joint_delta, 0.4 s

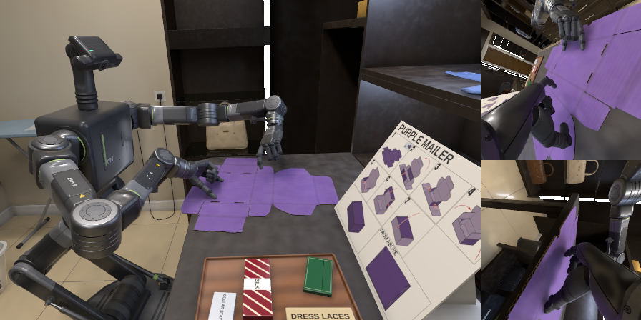R joints 79 42 -84 133 28 -56 -5, 448 -24 9, 79 -1 -62, -1 100 -2, 73, tips 14 -13 123, 12 106 123, 6 43 75, -10 40 66, -21 39 60. L joints 90 21 -65 44 111 -87 -96, 632 117 41, 26 -18 -95, 39 92 -7, 50, tips 16 -17 106, 25 -121 108, 6 -44 74, -10 -40 66, -22 -39 59. Torso joints 228. Base. Camera 665 -903 484, -14 91 -39, 99 13 -4

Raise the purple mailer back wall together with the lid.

R495491486487506490497485t518508502i520489504m500500500r500500500l500501500 L502498500495500498498503t500500500i500494498m500500500r500500500l501500500 T499 B500500500
